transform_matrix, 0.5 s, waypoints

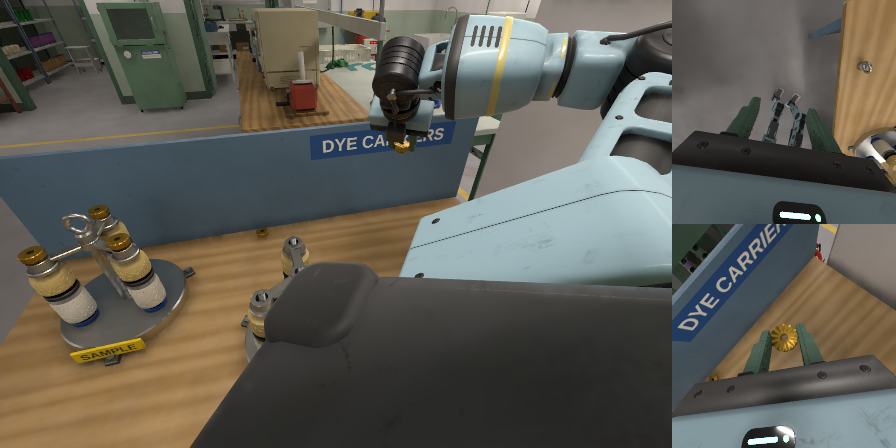R 246 -704 319, 2 -62 -79, -100 -3 0, 35. L 399 253 316, 0 1 -100, 31 -95 -1, 64. Base. Head -66 38. Camera 124 -78 578, 32 -72 -61, -91 -41 0
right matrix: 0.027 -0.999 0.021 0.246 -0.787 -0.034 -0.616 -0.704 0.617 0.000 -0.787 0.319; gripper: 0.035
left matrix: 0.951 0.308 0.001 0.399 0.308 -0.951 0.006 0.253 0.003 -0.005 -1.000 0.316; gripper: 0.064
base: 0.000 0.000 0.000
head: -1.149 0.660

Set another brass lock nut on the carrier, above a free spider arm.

right matrix: 0.465 -0.807 0.362 0.292 -0.633 -0.590 -0.502 -0.624 0.619 0.004 -0.785 0.322; gripper: 0.000
left matrix: 0.951 0.308 0.002 0.398 0.308 -0.951 0.006 0.253 0.004 -0.006 -1.000 0.316
